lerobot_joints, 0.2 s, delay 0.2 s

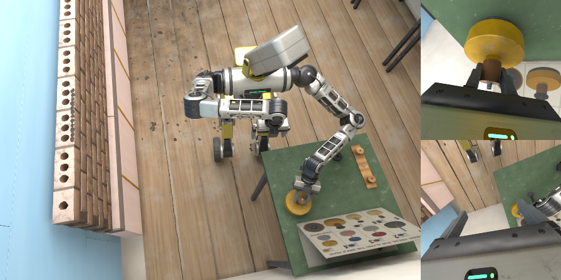R joints 131 12 -91 89 -50 98 -101, 341 9 357, 0 0 -100, 0 100 0, 110. L joints 64 47 -72 102 -132 60 39, 569 171 76, 61 -20 -77, 32 95 1, 37. Torso joints 417. Base. Camera 783 -216 1401, -39 -1 -92, 6 100 -3
{"right_j1.pos": 130.8, "right_j2.pos": 12.4, "right_j3.pos": -90.8, "right_j4.pos": 89.0, "right_j5.pos": -50.0, "right_j6.pos": 98.0, "right_j7.pos": -100.6, "right_grip.pos": 100, "left_j1.pos": 64.2, "left_j2.pos": 46.8, "left_j3.pos": -72.1, "left_j4.pos": 101.6, "left_j5.pos": -131.8, "left_j6.pos": 59.6, "left_j7.pos": 39.4, "left_grip.pos": 34, "t1.pos": 416.8, "forward.pos": 0.0, "left.pos": 0.0, "turn_left.pos": 0.0}

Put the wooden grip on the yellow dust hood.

{"right_j1.pos": 130.8, "right_j2.pos": 12.4, "right_j3.pos": -90.8, "right_j4.pos": 89.1, "right_j5.pos": -50.0, "right_j6.pos": 98.0, "right_j7.pos": -100.6, "right_grip.pos": 100, "left_j1.pos": 64.4, "left_j2.pos": 46.7, "left_j3.pos": -72.3, "left_j4.pos": 101.7, "left_j5.pos": -131.9, "left_j6.pos": 60.2, "left_j7.pos": 39.4, "left_grip.pos": 56, "t1.pos": 416.8, "forward.pos": 0.0, "left.pos": 0.0, "turn_left.pos": 0.0}
